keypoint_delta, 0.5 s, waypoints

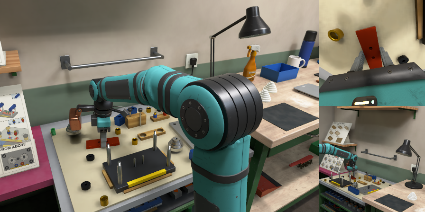R -206 574 803, -6 100 -2, 25 0 -97, 44. Camera 601, 2 45 89, 100 -4 0

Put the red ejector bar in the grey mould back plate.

R501483499502499489497499509
